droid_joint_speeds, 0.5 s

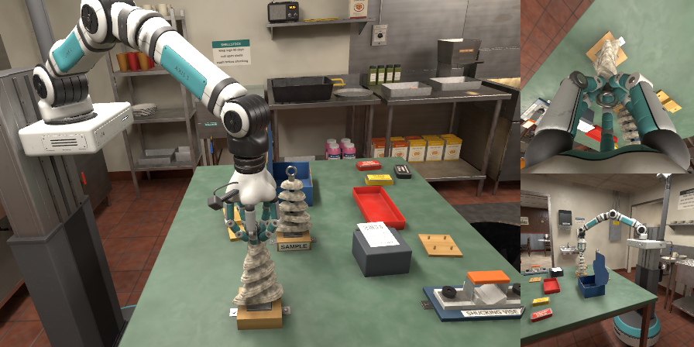R joints 36 57 64 0 59 -123, 613 -403 221, 0 0 -100, 5 100 0, 19, tips 0 -18 146, 17 -5 147, 10 14 147, -10 15 147, -18 -6 147. Torso joints 888. Base. Camera 654 -1022 633, -3 91 -41, 100 1 -5

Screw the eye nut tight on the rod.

[0.00, 0.00, 0.00, -0.01, 0.00, 0.71, 1.00, 0.000, 0.013, -0.005, -0.018, 0.006, -0.008, -0.011, -0.016, -0.009, 0.012, -0.017, -0.008, 0.020, 0.006, -0.007, 0.000, 0.000, 0.000, 0.000]
